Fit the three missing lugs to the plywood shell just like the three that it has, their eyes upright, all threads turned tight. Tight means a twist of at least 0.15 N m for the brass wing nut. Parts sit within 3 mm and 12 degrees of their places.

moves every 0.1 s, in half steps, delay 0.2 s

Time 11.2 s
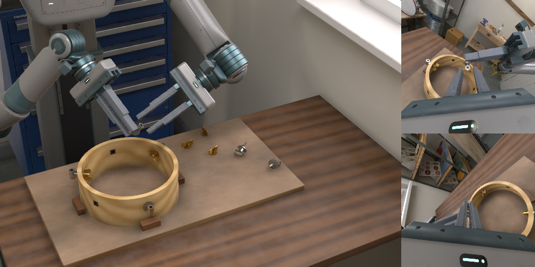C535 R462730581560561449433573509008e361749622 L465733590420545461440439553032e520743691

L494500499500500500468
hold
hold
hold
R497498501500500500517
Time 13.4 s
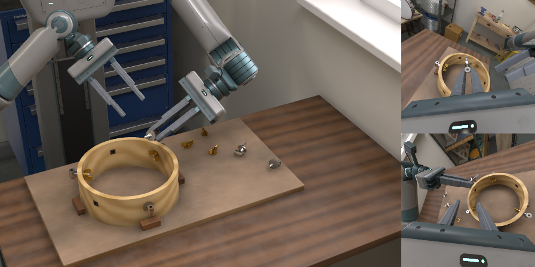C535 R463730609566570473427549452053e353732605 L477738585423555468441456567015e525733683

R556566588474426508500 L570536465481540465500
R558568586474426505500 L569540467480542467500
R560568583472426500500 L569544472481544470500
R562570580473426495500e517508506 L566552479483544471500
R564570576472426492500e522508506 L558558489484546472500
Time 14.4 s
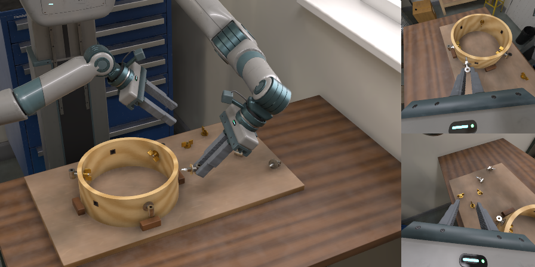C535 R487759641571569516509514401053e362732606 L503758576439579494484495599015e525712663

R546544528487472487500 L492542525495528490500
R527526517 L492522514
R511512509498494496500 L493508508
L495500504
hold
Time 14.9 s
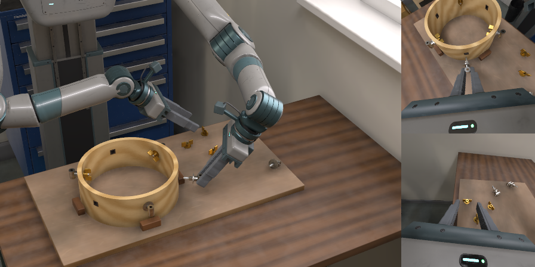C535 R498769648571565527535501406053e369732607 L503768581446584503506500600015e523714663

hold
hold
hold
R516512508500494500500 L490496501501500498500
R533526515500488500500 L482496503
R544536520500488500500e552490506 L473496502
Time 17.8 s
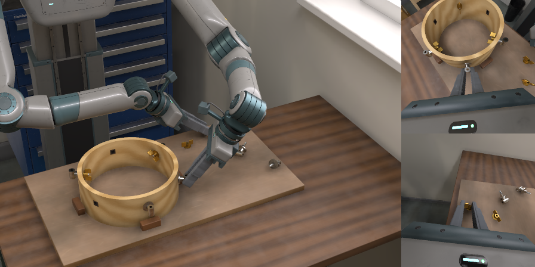C535 R507777652569565532542500409039e378732610 L494769582446584504506500600015e522717664

R464466485 L486496503
R454456479 L486496503
R451456480 L486498503
R465466488 L487498502500500500500
hold
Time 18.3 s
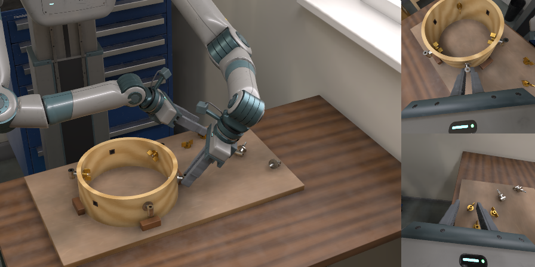C535 R502771649569565532541500409052e373730606 L493769582447585504506500600015e522718664

hold
hold
hold
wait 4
R495498501
R493498500
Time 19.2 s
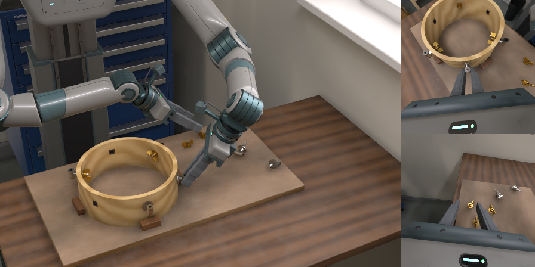C535 R500769648569565532542500409052e371729605 L493768582448585504506499600015e522718664

hold
hold
hold
R498486499501504503500
R498476496500510507500
R500464493501526517500
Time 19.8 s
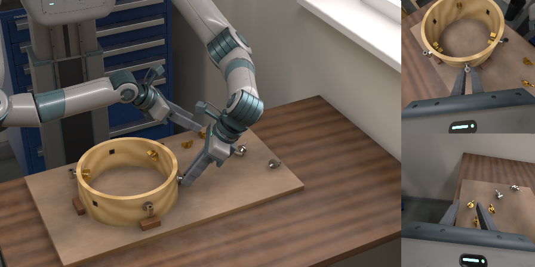C535 R499769648569565532541500409052e370729605 L493768582448585504506499600015e521718664

R499460490502542524500
R500454488500558528500
R497454489500566528500
R494454491497572524500
R484458495496574521500
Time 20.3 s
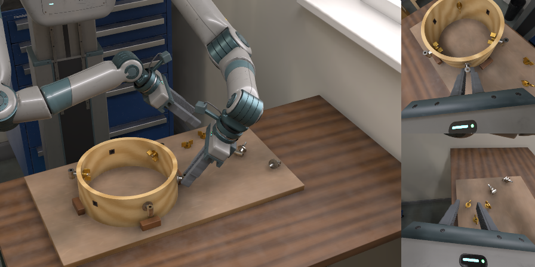C535 R499762646565575513514505401052e379729607 L493769582448585504506499600015e521718664

R473470502495574516500
R464486506493576512500e569502537
R459506506491576506500e564484522
R461520502487576502500e568464508
R467530496486574496500e570456505
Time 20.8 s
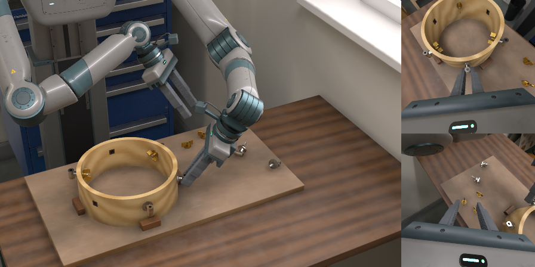C535 R495757646554582480462502407052e393730614 L493769582448585504506500600015e521717664

R475536492485572491500e573454511
R482538487483570485500e572460520
R489536487483566482500e568470530
R494534487484552483500e558478528
R496528491489538487500e543484522
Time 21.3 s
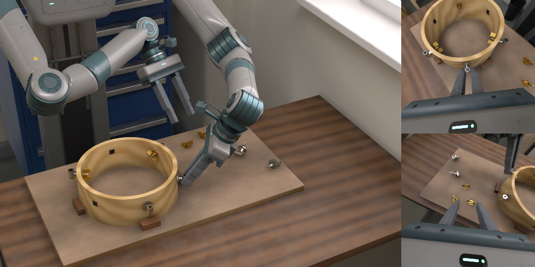C535 R491765644540575447422498437052e407722617 L493769582448585504506499600015e521717664

R497520493494520491500e526488511
hold
R496502500
R496498502500500500500
hold
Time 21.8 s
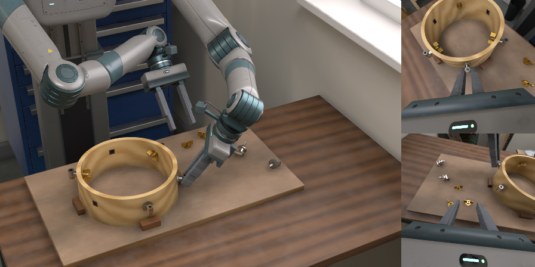C535 R491769643535569437413500451052e413719620 L493769582448585504506499600015e521718664

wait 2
R503514488500502500500e501488494
R508528472500506500500e506476490
R512538461e509466485
R514538462e512462484
R510528471e511464486
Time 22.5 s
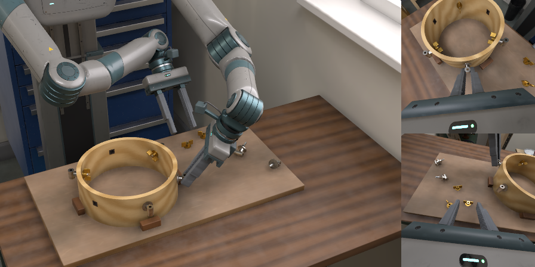C535 R492773639533569436412500453052e414717619 L493769582448585504506500600015e521717664

R507518481e512468488
hold
hold
hold
hold
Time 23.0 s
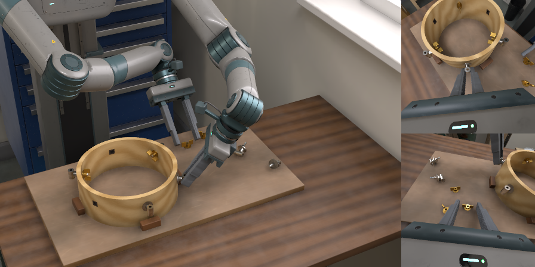C535 R494777635533569436411500454052e416711617 L493769582447585504506500600015e521718664

R497498501500500500496
hold
R497498501500500500460
R496498502500500500460
R495498501500500500490
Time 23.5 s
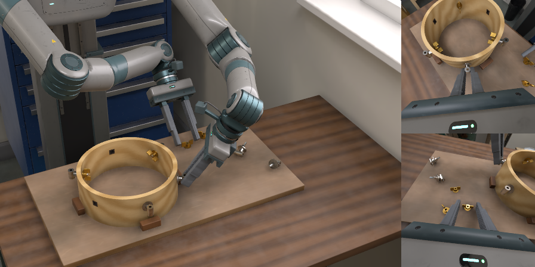C535 R494777635533569436411500454035e416711617 L493769582448585504506499600015e521718664

R495498501500500500490
R497498501500500500490
R497498501
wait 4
R497486501502502497500e505478491
R496468500505506491500e510456483
R494434494512514479500e509422466
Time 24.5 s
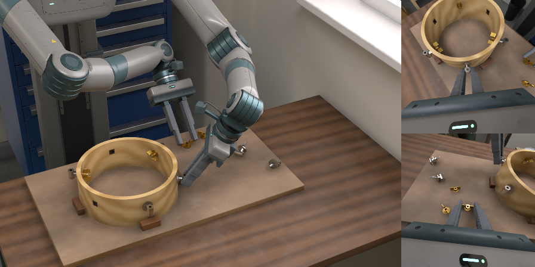C535 R494777635533570436411500454035e416711617 L493769582448585504506500600015e521718664

R489402487522524467500e496400449
R487378478530532458500e472414438
R484366472535538454500e445450436
R482362468538540453500e430482441
R480362460538540453500e424494447
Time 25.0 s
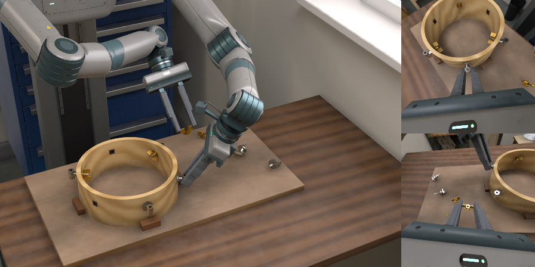C535 R493759632538571442408526471035e414695608 L493769582447585504506500600015e521718664

R477364453538540453500e422496451
R474368447540542454500e421496452
R469372439541542455500e418498455
R464382429541542455500e411502458
R456398415543542456500
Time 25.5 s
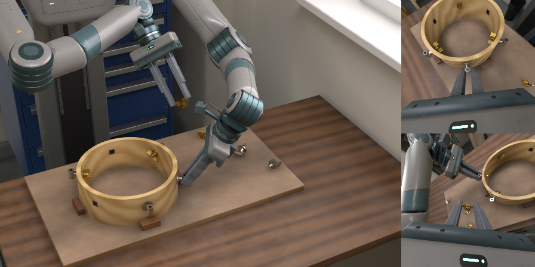C535 R489732623546574451418557508035e398694597 L493769582448585504506500600015e521718664

R449424403545542457500
R442470395545542460500
R441514394545540460500
R443560402547540461500e358604510
R448590417547540461500e365612526
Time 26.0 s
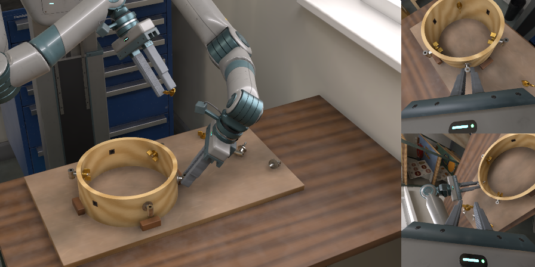C535 R480719604554574460446567550035e375701591 L493769582448585504506499600015e521717664

R454610433548540464500e378616543
R462622444550540465500e394620559
R465626453550540467500e417640587
R468630460550540467500e442658619
R474632466548536471500e469664643
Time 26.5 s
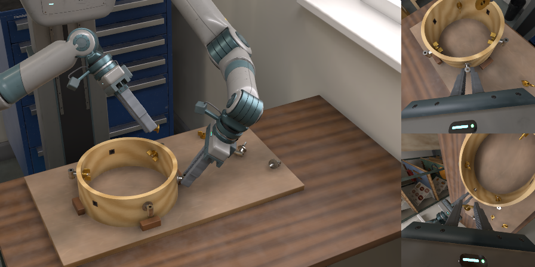C535 R472741589563572469480553582035e351725599 L493769582448585504506499600015e522718664

R478630470543534475500e492650652
R485610479529524483500e509614627
R491582488515514490500e511572586
R497546493
hold
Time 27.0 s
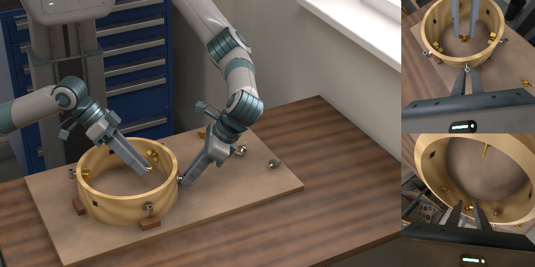C535 R468765583568569476505529596035e348752625 L493769582448585504506500600015e522718664

R498504499
hold
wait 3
R506498501499498497500
R515498502500498496500
R531498503
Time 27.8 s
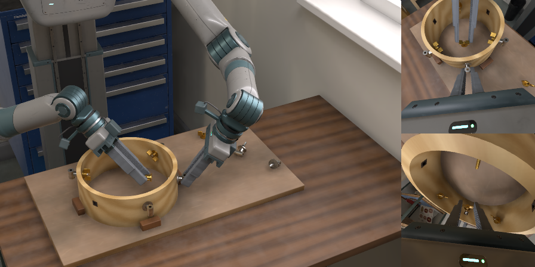C535 R468768583568569475506529596035e348754627 L493769582448585504506500600015e522718664

R541496502
R542496500
R536496498498500499500
R527496498
R520498498
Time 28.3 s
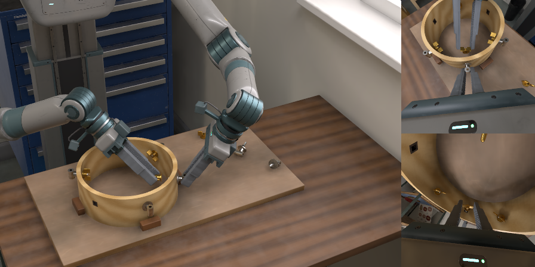C535 R476768583570568476505528596035e355754627 L493769582447585504506500600015e522718664

R514498499
R511498502
R506498501
hold
hold
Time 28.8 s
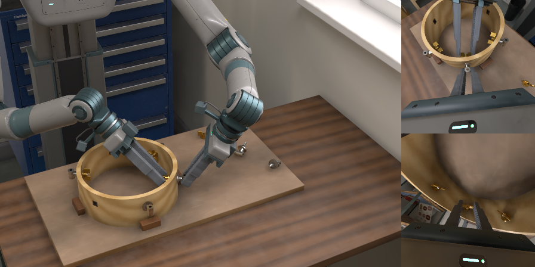C535 R480768582570567475505529596035e359753628 L493769582448585504506500600015e522718664

hold
R502498501
R506498501
R508496502
R506498501503500499500
R503498502515500498500
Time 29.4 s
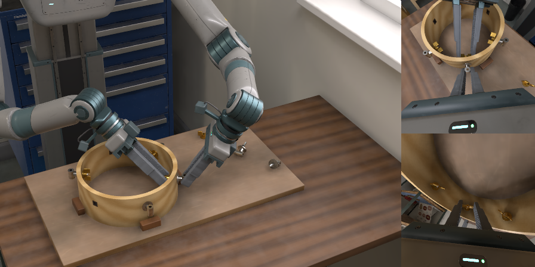C535 R481768582570567475505529596035e360753627 L493769582447585504506500600015e522718664

R503498502530500497500e512482479
R502498504542500497500
R502498504544500496500
R504498505547500496500
R502498504544500496500
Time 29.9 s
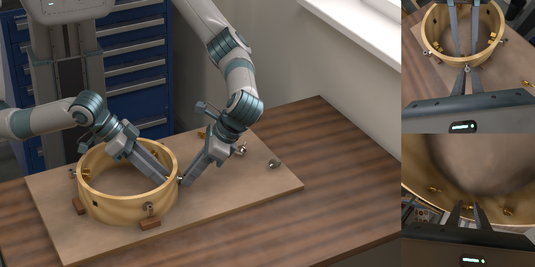C535 R481768582570570489505510599035e361750624 L493769582447585503506500600015e522718665

R497498505533500496500 L489496503499502502500
R490498505
R488498504
hold
hold
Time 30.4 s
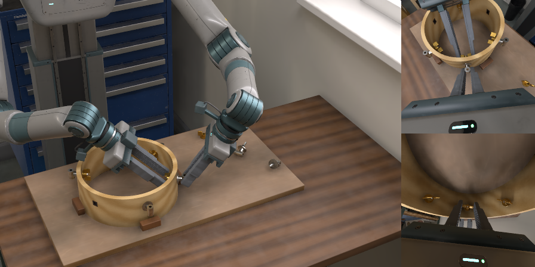C535 R481768583572570503505490599035e363749622 L493769582447585504506500600015e522718665

R493498503502500501510
hold
R497496501
R497496501
R483498501
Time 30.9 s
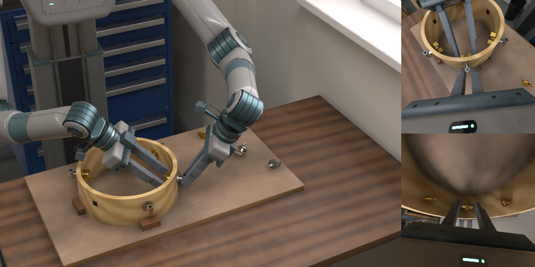C535 R480768583572570504506489599045e363749622 L493769582448585503506500600015e522718665

R467496504497500501500
R465488495493500508500
R475480487487498513500
R488474481484498518500
R494474480484498518460
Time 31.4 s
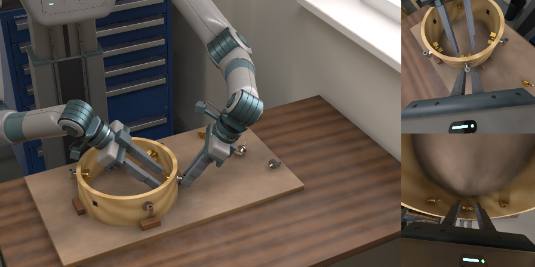C535 R476767582569572502506492600045e360748621 L493769582448585503506500600015e522718665

R502480485489500514460
R509488494493500508463
R515494498
R519496500
R516496500
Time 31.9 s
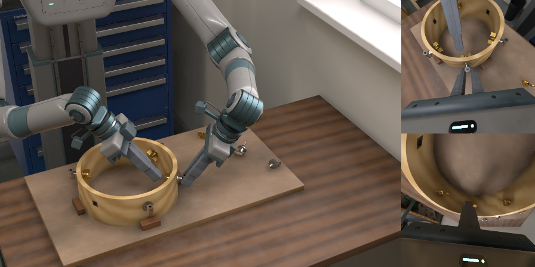C535 R477764579563578496506500600000e364744617 L493769582447585503506500600015e522718665

R510498499
R501506494
R497516486
R496538488
R497556493
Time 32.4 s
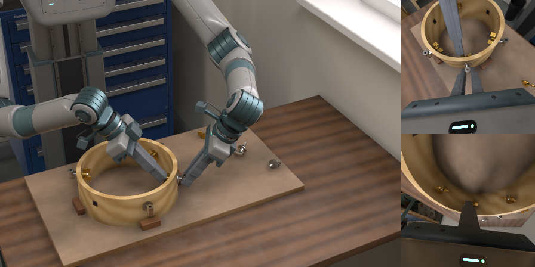C535 R480764578563578496505500600000e367743617 L493769582447585503506500600015e522718665

R498556508
R499544521
R501522545
R501508564
R501494564
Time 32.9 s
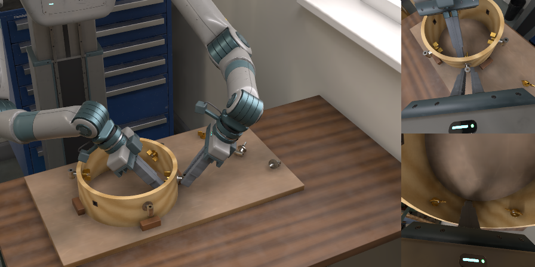C535 R480774579563578496506500600000e366747620 L493769582447585504506500600015e522718665

R502480550
R501456529
R499438513e509480477
R499438497
R499448483 L490498501
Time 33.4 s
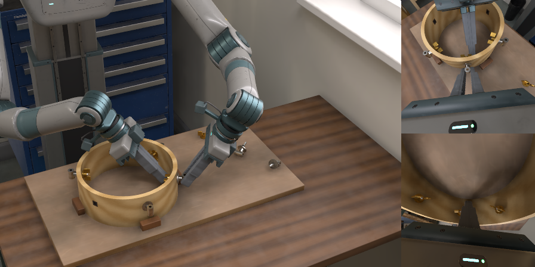C535 R480770588562578496506500600000e366749623 L493768582447585504506500600015e522718665

R497468458
R493486438
R492500436 L490498501
R493512449
R493536473
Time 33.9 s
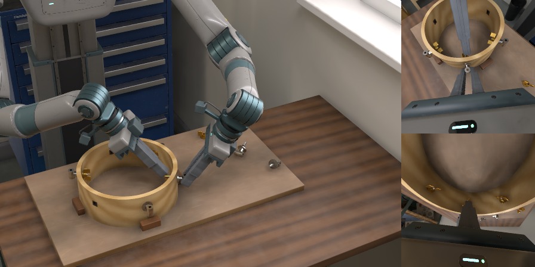C535 R480764581563578497505500600000e367744617 L493768582447585503506500600015e522718665

R496556491
R497558505
R499548521
R502526543
R503508565
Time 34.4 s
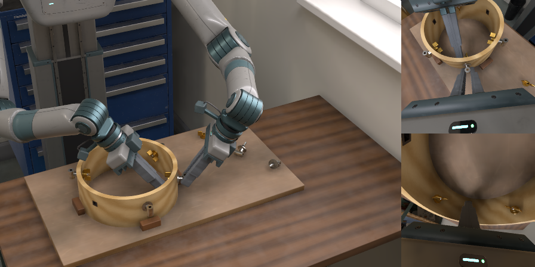C535 R480773578563578496505500600000e366746619 L493768582447585504507500600015e522718664

R502494567
R503480553
R501456529
R500438512
R498438496
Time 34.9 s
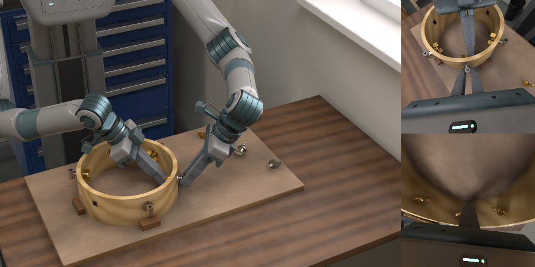C535 R481772588563578496506501600000e365749624 L493768582447585503506500600015e521718664

R499448483
R497468458
R495484439
R494492445501500498500
R494494464
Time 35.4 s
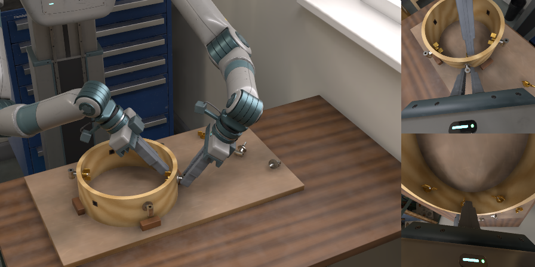C535 R481764584563578497505500600000e367745619 L493768582447585503506500600015e521718665

R496498488
hold
hold
hold
hold
R497506493
